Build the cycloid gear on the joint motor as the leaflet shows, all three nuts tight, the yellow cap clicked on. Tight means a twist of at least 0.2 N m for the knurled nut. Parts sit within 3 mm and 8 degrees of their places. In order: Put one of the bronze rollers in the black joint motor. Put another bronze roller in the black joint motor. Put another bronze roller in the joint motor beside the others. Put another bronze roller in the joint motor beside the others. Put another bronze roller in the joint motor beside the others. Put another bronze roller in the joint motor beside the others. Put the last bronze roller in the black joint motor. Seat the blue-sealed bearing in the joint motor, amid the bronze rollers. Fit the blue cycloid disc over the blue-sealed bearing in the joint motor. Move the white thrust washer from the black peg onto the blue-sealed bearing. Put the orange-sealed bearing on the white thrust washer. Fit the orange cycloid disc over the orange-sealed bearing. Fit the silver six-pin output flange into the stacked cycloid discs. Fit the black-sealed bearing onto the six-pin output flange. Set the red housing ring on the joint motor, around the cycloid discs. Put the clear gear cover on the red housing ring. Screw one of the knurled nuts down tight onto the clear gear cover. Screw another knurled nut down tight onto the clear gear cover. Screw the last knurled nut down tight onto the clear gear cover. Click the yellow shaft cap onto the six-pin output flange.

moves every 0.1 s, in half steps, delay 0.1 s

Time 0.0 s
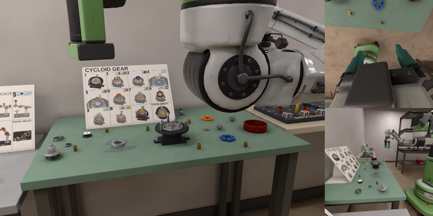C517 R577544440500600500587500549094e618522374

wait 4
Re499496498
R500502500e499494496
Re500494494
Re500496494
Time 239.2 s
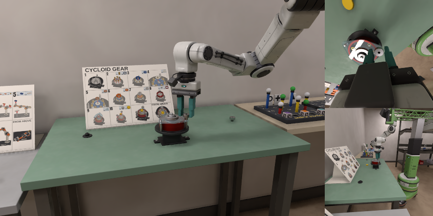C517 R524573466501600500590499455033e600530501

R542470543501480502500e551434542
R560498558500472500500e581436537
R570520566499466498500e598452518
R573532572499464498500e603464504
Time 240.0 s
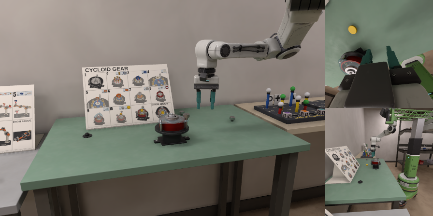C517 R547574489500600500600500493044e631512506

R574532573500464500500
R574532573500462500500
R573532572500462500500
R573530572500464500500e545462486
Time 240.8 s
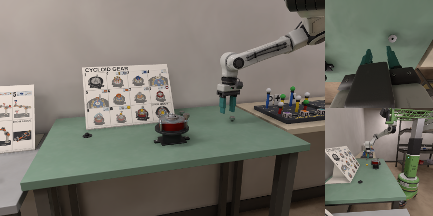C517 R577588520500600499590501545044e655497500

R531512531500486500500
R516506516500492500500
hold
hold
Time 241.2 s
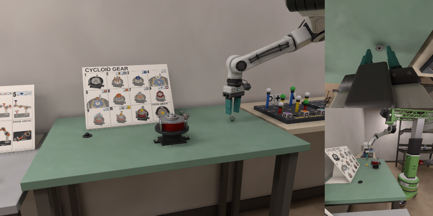C517 R584591527500600500584500555044e657495499

R499498498
R499502498
R501516497
R502530496
R502534499
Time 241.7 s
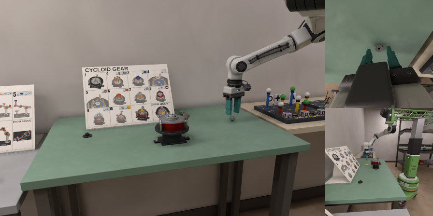C517 R584591527500600500583500555044e657496499

R502530499e495516498
R499518498e497508499
Re498500501
hold
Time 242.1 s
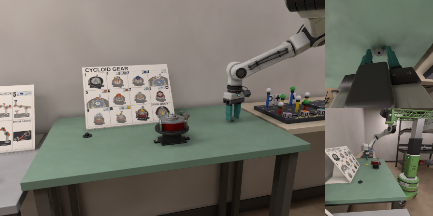C517 R585598526500600500583500555044e655499499

R501498502500500500460
R501498502500500500460
R500498500500500500460
hold
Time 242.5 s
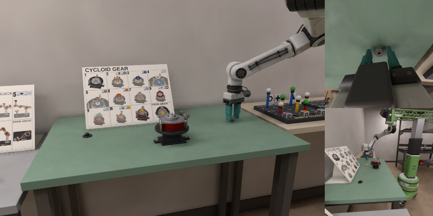C517 R585598526500600500583500555044e655499499

R500500500500500500463
hold
hold
hold
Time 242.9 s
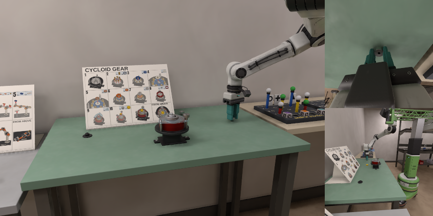C517 R585598526500600500583500555025e655499499

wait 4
R499474498
R497448495502498499500
R482426480500488500500
R464420465500476500500e495448519
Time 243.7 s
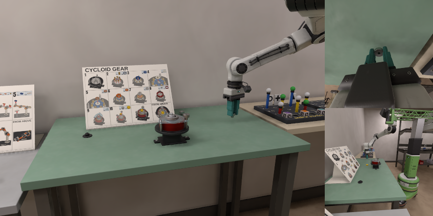C517 R584591526500600501583500556025e657496499

R448436453500466500500e476458527
R443458445500462500500e466474529
R440470442498460501500e459482530
R440472442498460501500
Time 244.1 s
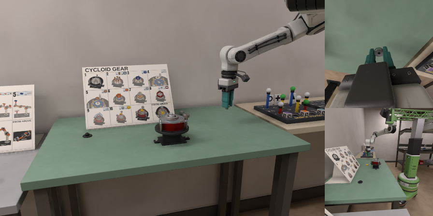C517 R573579515500600501566500575025e653488504

R440472442500460500500
R440472442500460500500
R440472442500460500500
R440472442500460500500
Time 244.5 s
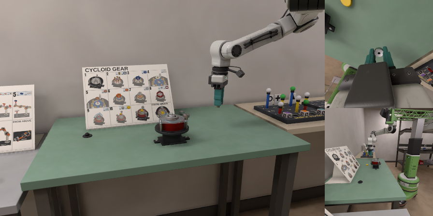C517 R561573503500600500542500591025e643486510

R440472442500460500500e427484530
R441472444500460500500
R440474447500460500500
R441478448500460500500
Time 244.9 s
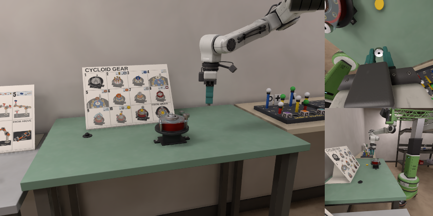C517 R548568491500600501513499599025e628483516

R443482452500460500500
R445486455498460501500
R445490460498460501500e421490506
R444494463500460500500
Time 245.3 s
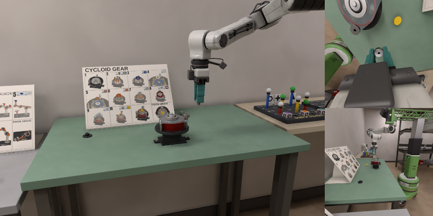C517 R536564481499600500484500599025e611482519

R445496467500460500500
R446498469500460500500
R446498469500460500500
R447498468500460500500
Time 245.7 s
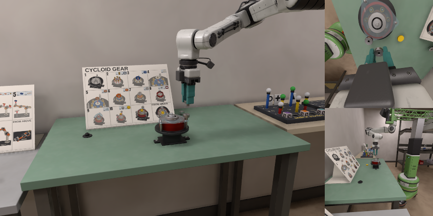C517 R524564474500600500456500590025e595480520

R448498469500460500500e432490490
R447498470500460500500e430488487
R446500469500460500500
R447498468500460500500
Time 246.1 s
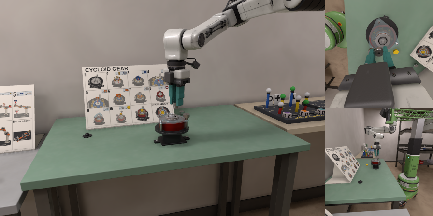C517 R513564468500600500431500573025e580479517

R450500468501462502500
R452502472501464502500
R462512478500472500500
R472524483498480501500
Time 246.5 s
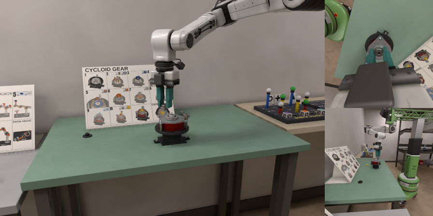C517 R502564462500600501414499551025e568479513

R485532490498488501500e480518488
R494532497e490512494
R497520499e493510495
hold
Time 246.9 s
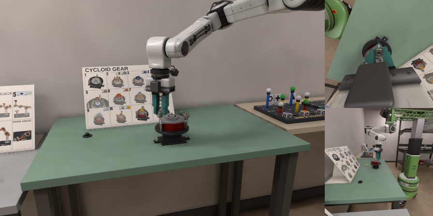C517 R500571460500600500411500545025e563482511

hold
hold
R503502501
R503504501
R502508499
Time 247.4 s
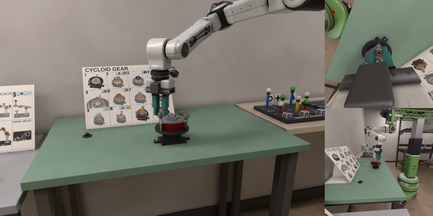C517 R500571460500600500411500545025e563483511

R500508500
R500508500
R500508500
R500508500
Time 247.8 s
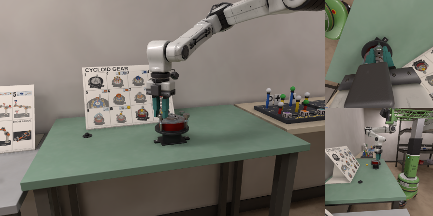C517 R500573460500600500411500545025e563484511

hold
hold
R500502500500544500500
R500502500500590500500e512530500
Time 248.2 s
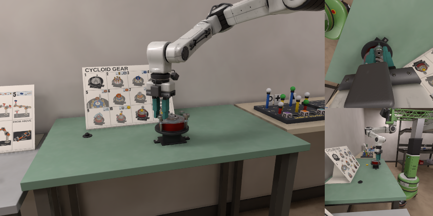C517 R500574460500600500412500548025e563485510

R500502500500612500500
R500502500500614500500
R500500500500616500500e516546496
R498500501500616500500
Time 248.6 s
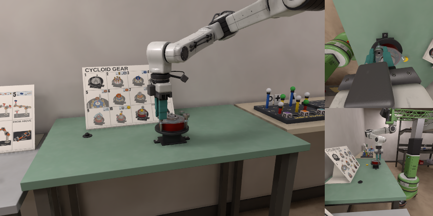C517 R500574460500600500472500596025e566492510

R498500501500614500500e515542494
R498500501501614502500
R498500501501614502500e517546490
R498500501501614502500
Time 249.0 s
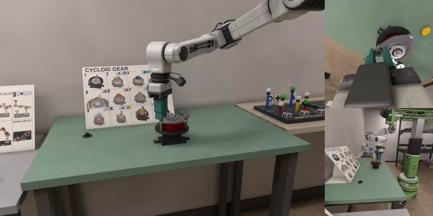C517 R500574460500600500552500585025e569501509

R498500501500612500500e514548485
R498500501500612500500
R498500501501614502500e514550480
R498500501501608502510
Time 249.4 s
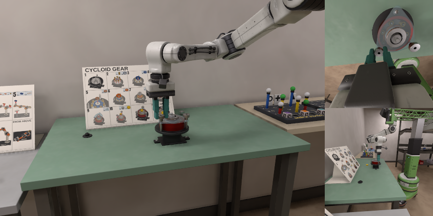C517 R500574460500600500598500520025e572512506

R500500500500568500508
R500500500500520500500
R500500500501460502500e495476512
R500500500500412500500
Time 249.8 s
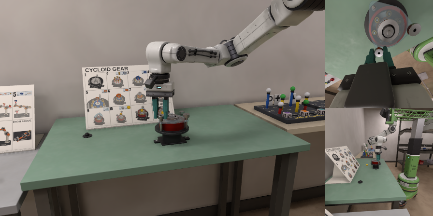C517 R500574460500600500599500484030e574519503

R500500500500388500500e485446522
R500500500500384500500
R501498502500386500500e485448518
R502498499499386498500
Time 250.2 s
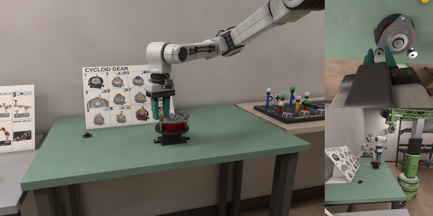C517 R500574460500600500581500559033e571509507

R500498500500384500500e484450512
R500500500500384500500
R500500500500386500500e484452509
R500500500499386498500
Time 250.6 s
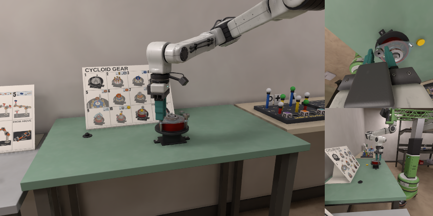C517 R500574460500600500510500599033e568499509

R500498500499386498500
R500498500500386500500e483454503
R500498500500384500500
R500498500500384500500
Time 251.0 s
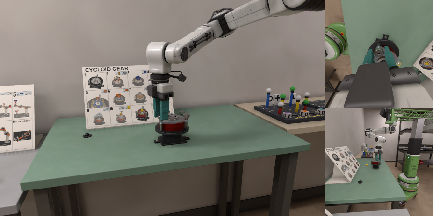C517 R500574460500600500433500575033e564489510

R500500500500386500500e482462496
R500500500500386500500
R500498500500384500500e481458495
R502498499500384500500
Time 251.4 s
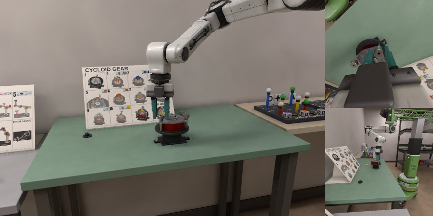C517 R500574460500600500400500500033e561481510

R502498499500386500500
R500500500500386500500e482466492
R500500500500386500500
R500498500500386500500
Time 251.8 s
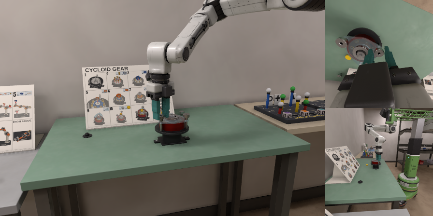C517 R500574460500600500433500426033e557474508

R500500500500384500500e481468488
R500500500500392500467
R500498500500430500500
R500500500500472500500
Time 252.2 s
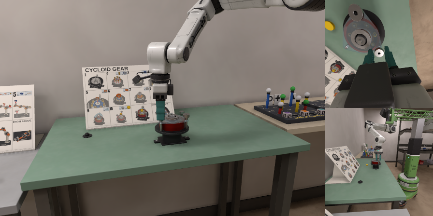C517 R500574460500600500504500400033e554467506

hold
hold
hold
hold
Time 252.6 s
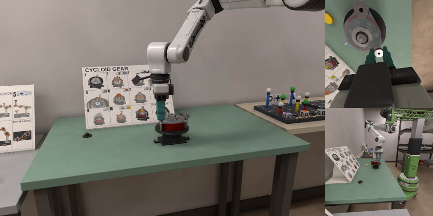C517 R500574460500600500510500401025e553466506

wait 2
R501498502500546500500
R501498502500592500500e511520507
R500498500500614500500
R500498500500616500500
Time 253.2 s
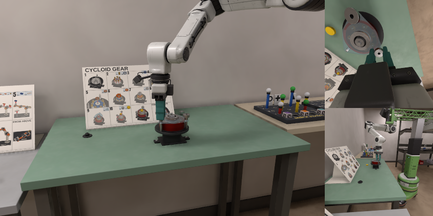C517 R500574460500600500479500402024e555469507

R500498500500616500500e514532508
R500498500500614500500
R500498500500614500500
R500498500500614500500e517536506
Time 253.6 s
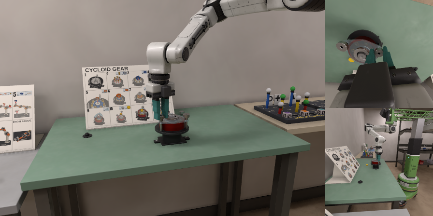C517 R500574460500600500413500451024e558476509

R500498500500616500500e514530504
R500498500500616500500
R500498500500614500500
R500498500500614500500e517538502
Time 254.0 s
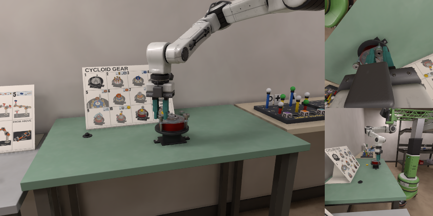C517 R500574460500600500405500532024e562483510

R500498500500616500500
R500498500500616500500e515538498
R500498500501616502500
R500498500501614502500e516542496
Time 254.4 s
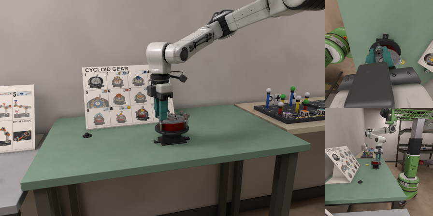C517 R500574460500600500460500592024e565492510

R498498501500614500500
R498498501500616500500e514542492
R498498501501616502500
R498498501501614502500e516546488
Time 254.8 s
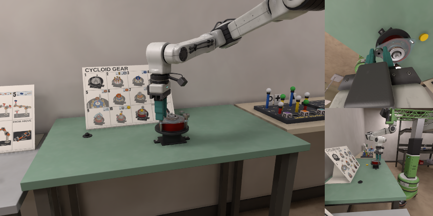C517 R500574460500600500541500591024e569501509

R498498501501614502500
R498498501501616502500e516548484
R498498501501616502500
R500498500501608502510e513546479
